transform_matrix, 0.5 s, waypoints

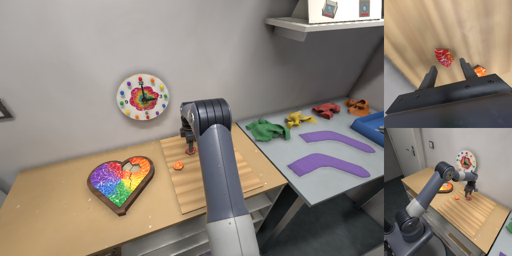R 639 -82 65, -1 0 -100, -99 12 1, 58. Base. Camera 23 124 710, 73 -26 -63, -34 -94 0
matrix: -0.123 -0.992 -0.012 0.639 -0.992 0.123 0.004 -0.082 -0.002 0.013 -1.000 0.065; gripper: 0.058
base: 0.000 0.000 0.000

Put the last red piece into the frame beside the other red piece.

matrix: -0.123 -0.992 -0.011 0.642 -0.992 0.123 0.001 -0.102 0.001 0.011 -1.000 0.057
